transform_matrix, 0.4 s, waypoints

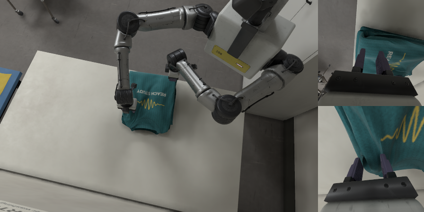R 583 -286 103, -1 0 -100, -49 87 1, 46. L 303 -197 166, 0 1 -100, 88 48 0, 30. Base. Camera 787 30 1138, -29 -18 -94, -60 80 3
right matrix: -0.873 -0.488 -0.006 0.583 -0.488 0.873 0.003 -0.286 0.004 0.006 -1.000 0.103; gripper: 0.046
left matrix: -0.482 0.876 0.000 0.303 0.876 0.482 0.006 -0.197 0.005 0.002 -1.000 0.166; gripper: 0.030
base: 0.000 0.000 0.000

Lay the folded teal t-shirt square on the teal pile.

right matrix: -0.876 -0.482 0.002 0.582 -0.482 0.876 0.003 -0.285 -0.003 0.002 -1.000 0.095
left matrix: -0.485 0.874 -0.001 0.303 0.874 0.485 0.005 -0.197 0.004 0.001 -1.000 0.166
